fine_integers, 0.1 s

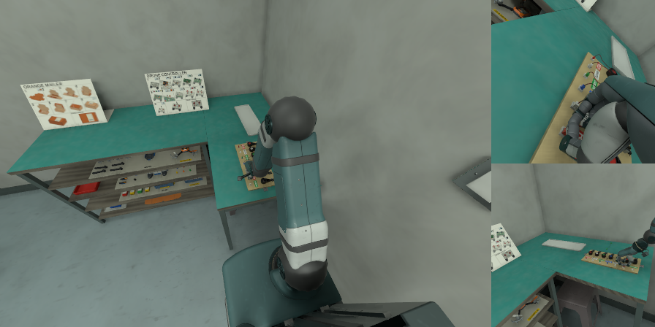R 536 3 18, 3 2 -100, 100 -6 3, 0, tips 18 41 104, 19 51 106, 6 44 72. Base. Head -14 49. Camera 16 154 746, 64 -16 -76, -25 -97 0
53571,273,1825,22853,21521,556,0,1848,4093,10371,1939,5089,10639,626,4353,7217,0,0,0,-2513,8551

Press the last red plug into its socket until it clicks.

53355,235,1716,22854,21549,560,0,2148,6093,9071,2439,3088,9039,626,4353,6917,-3,0,4,-2517,8552
